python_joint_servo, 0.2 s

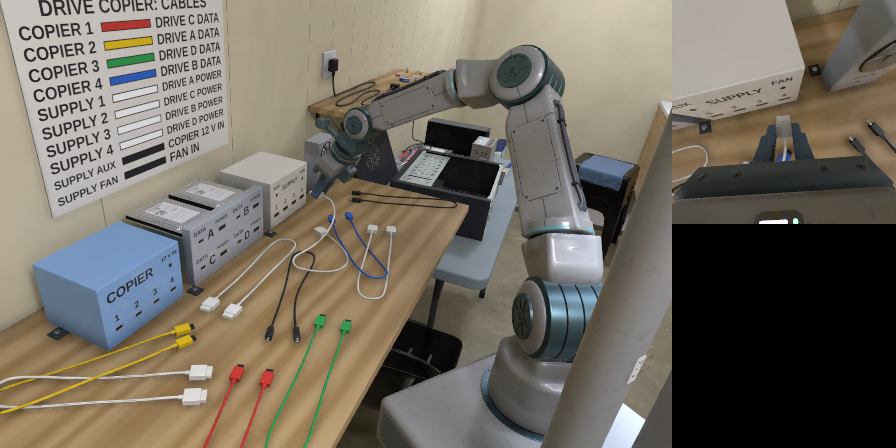R joints 29 41 45 92 -30 32 -3, 706 54 64, 44 21 -87, 44 -90 0, 22. Torso joints 580. Base. Camera -248 565 548, 76 -45 -47, -48 -88 6
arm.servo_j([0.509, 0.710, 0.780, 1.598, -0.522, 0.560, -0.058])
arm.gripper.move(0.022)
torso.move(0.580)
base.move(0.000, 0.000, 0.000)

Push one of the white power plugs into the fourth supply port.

arm.servo_j([0.548, 0.818, 0.845, 1.521, -0.535, 0.596, -0.233])
arm.gripper.move(0.000)
